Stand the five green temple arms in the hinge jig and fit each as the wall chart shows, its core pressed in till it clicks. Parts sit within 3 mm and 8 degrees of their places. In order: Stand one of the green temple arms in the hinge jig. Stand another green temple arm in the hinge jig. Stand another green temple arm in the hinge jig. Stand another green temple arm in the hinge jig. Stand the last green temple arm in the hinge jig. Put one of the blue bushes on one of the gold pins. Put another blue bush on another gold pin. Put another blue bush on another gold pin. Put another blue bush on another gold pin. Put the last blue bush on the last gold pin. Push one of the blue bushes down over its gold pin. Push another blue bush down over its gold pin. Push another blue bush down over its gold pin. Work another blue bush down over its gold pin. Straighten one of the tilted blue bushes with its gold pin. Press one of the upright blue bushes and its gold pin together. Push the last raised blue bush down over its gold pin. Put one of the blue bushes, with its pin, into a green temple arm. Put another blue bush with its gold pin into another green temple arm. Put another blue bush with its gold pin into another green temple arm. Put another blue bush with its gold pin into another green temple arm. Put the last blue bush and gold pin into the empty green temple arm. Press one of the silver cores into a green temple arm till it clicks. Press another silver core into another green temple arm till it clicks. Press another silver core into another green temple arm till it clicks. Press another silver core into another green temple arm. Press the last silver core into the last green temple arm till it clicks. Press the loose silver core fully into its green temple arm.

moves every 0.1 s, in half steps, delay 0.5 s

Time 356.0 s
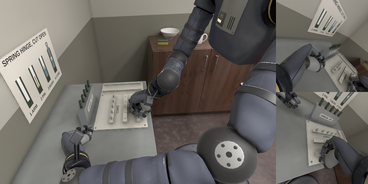C536 R497621378498600499413499550000t517540603i520552604m506543570r490541562l479540556e543591441 L455608349530534589595500468000t514461623i521452625m504451625r488449622l472447610e537567296

Rt500496503i499503503
Rt501497503i500502503m500500498r500500498l500500499
Ri499502503m500500497r500500497l500500497
Rm500500497r500500497
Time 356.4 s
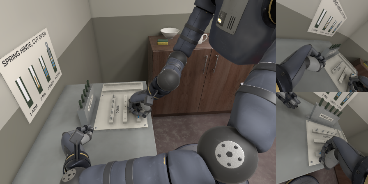C536 R497621378497600498413498550000t517540603i520552604m506543574r490540566l479539559e543591441 L455608349530535589595500468000t514461623i522452625m504451625r488449622l472447610e537567296

R504538506m500500497r500500497l501501498
R504540506r500501498
R504542506m500500498l500500499
R504544506l500500499 Li500498500
R504546506
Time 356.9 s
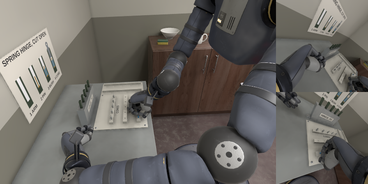C536 R497622378497600498413499550000t517540601i520552602m506543571r490540563l478539556e544591441 L455608349530534589595500468000t514461623i522452625m504451625r488449622l472447610e537567296

Ri499501506
hold
hold
R504536506
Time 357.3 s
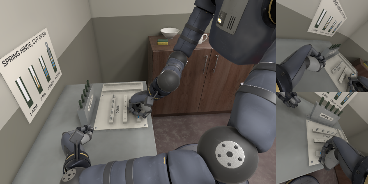C536 R497622378497600498413498550000t517540599i520553601m506544569r490541561l479540555e544591442 L455608349530535589595500468000t514461623i522452625m504451625r488449622l472447610e537567296

R502526504
R502518502
R502512502
R502506502
R500500500
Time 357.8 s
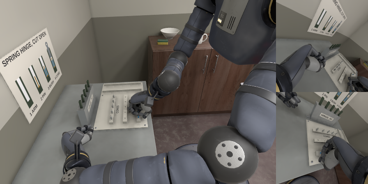C536 R497622378497600498413498550000t518540599i520553601m506544568r490541561l479540555e544591442 L455608349530535589595500468000t514461623i522452625m504451625r488449622l472447610e537567296

R500498498
R500496498t500499501e492496498
R502494500t500499501i500502500m500500501r500500501l500500501
R500494500t500498501i500504501m500500502r500499503l500500502
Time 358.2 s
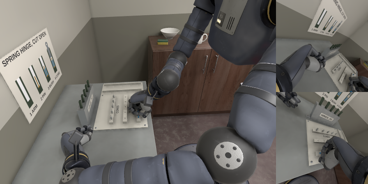C536 R497621378498600499413499550000t517539602i520552604m506543568r490541561l479540555e544591441 L455608349530534589595500468000t514461623i522452625m504451625r488449622l472447610e537567296

R500494500t500497501i499506501m500501504r500499505l500500503
R500494500r500499503l500500502
Rm500500502r500500502l500500502
Rm500500502
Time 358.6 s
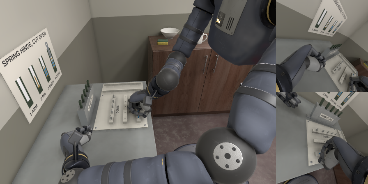C536 R497620378499600500413499550000t518538605i519554607m506543568r490541561l479540555e542590441 L455608349530534589595500468000t514461623i522452625m504451625r488449622l472447610e537567296

Rt500504500i501496500m500499502l501499501
R500500502t500505500i501495500
R502500502i501495500
Ri500495500
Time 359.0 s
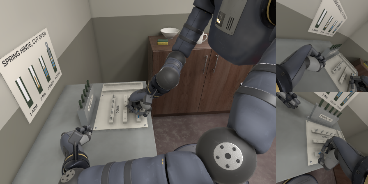C536 R497619378499600500413499550002t518535606i518560608m506544572r490540565l478540558e542590440 L455608349530534589595500468000t514461623i522452625m504451625r488449622l472447610e537567296

Ri500496500
Rt500502500
Rt499504500
Rt500501499i501498498
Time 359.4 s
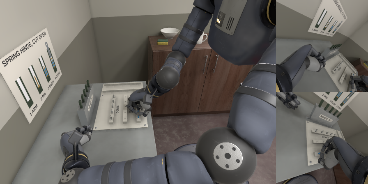C536 R497619378499600500413499550000t518539606i519556608m506543574r490540566l479539559e542590441 L455608349530534589595500468000t514461623i522452625m504451625r488449622l472447610e537567296

Rt501501499i501496498m500500498r500500498l500500498
Rt501501499m500500497r500500497
R500502500t500502499m500500497r500500497l500500497
Rm500500497r500500497
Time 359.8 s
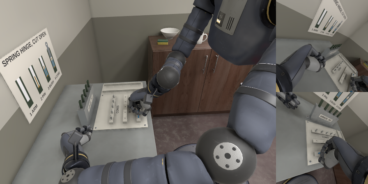C536 R497619378499600500413499550000t518540607i519552609m506543574r490540566l479539559e542590441 L455608349530534589595500468000t514461623i522452625m504451625r488449622l472447610e537567296

R500502500m500500497r500501498l500501498
hold
R500502500r499501499
hold
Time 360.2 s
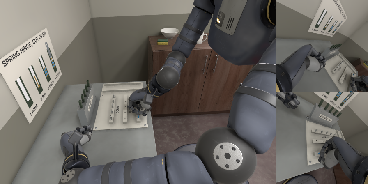C536 R497619378499600500413499550000t518540606i520551608m506543572r490540564l479539557e542590441 L455608349530534589595500468000t514461623i522452625m504451625r488449622l472447610e537567296

hold
hold
Ri500498499
Rt500501499
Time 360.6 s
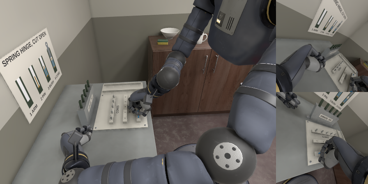C536 R497619378499600500413499550000t518540606i520551608m507543569r490541561l479540555e542590441 L455608349530534589595500468000t514461623i522452625m504451625r488449622l472447610e537567296

hold
hold
R500500502i500498498
R500500504
R500502504
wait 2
R500502500
hold
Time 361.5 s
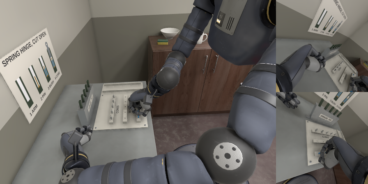C536 R497619379499600500413499550000t517539606i519551608m507543569r490541561l478540555e542590441 L455608349530534589595500468000t514461623i522452625m504451625r488449622l472447610e537567296

Ri500499499
hold
hold
hold
hold
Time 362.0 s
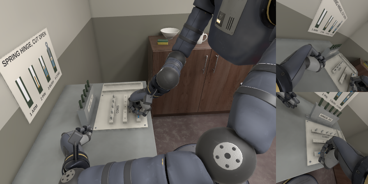C536 R497620379499600500413499550000t517539606i519551607m507543569r490541561l478540555e543591441 L455608349530534589595500468000t514461623i522452625m504451625r488449622l472447610e537567296

hold
hold
hold
hold
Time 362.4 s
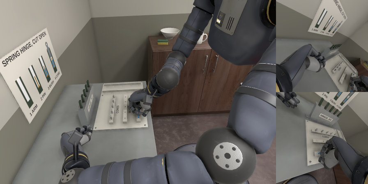C536 R497620379499600500413499550000t517540606i519551607m507543569r490541561l478540555e543591441 L455608349530534589595500468000t514461623i522452625m504451625r488449622l472447610e537567296

R500498500
hold
R500498498 Li500498500
hold
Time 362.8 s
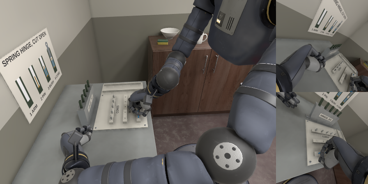C536 R497620379499600500413499550000t517540606i519551607m507543569r490541561l478540555e543591441 L455608349530534589595500468000t514461623i522452625m504451625r488449622l472447610e537567296

hold
R500502500
hold
R500502500
R500504500i500498499
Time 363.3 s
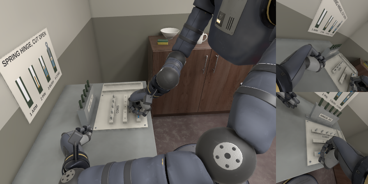C536 R497620378499600500413499550000t517540606i519551607m507543569r490541561l478540555e543590441 L455608349530534589595500468000t514461623i521452625m504451625r488449622l472447610e537567296

R502506500
R502508502
R502510502
R502512502t500502500 Li501497500
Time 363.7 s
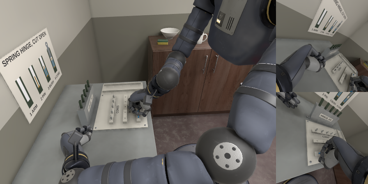C536 R497620378499600500413499550000t517540606i519551607m507543569r490541561l478540555e543590441 L455608349530534589595500468000t514461623i521452625m504451625r488449622l472447610e537567296

R502514502i500497500
hold
hold
hold
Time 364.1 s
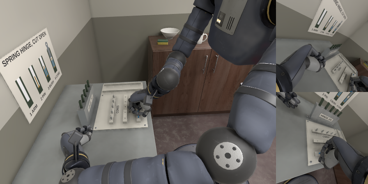C536 R497620378499600500413499550000t517540605i519551607m507543569r490541561l478540555e543591441 L455608349530534589595500468000t514461623i521452625m504451625r488449622l472447610e537567296

hold
hold
R502516502
R502520504
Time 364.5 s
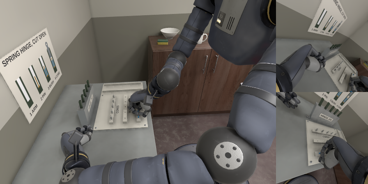C536 R497620378498600499413499550000t517540605i519551606m507543569r490541561l478540555e543591441 L455608349530534589595500468000t514461623i522452625m504451625r488449622l472447610e537567296

R502522504 Li500498500
R502526504
R502528504
R502530504
R504532504
